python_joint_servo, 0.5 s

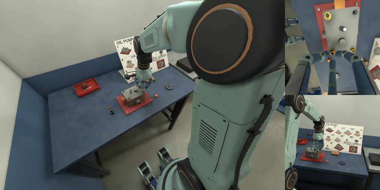R joints 11 4 105 3 60 24, 409 -73 114, 1 1 -100, 80 -59 0, 20, tips 0 -18 146, 16 9 147, -16 9 146. Torso joints 157. Camera 47 168 554, 55 -36 -76, -55 -84 0
arm.servo_j([0.187, 0.064, 1.836, 0.050, 1.042, 0.427])
arm.gripper.move(0.020)
arm.move_thumb(0.000, -0.018, 0.146)
arm.move_index(0.016, 0.009, 0.147)
arm.move_middle(-0.016, 0.009, 0.146)
torso.move(0.157)

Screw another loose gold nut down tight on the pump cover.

arm.servo_j([0.188, 0.067, 1.833, 0.054, 1.046, -0.764])
arm.move_middle(-0.015, 0.009, 0.146)
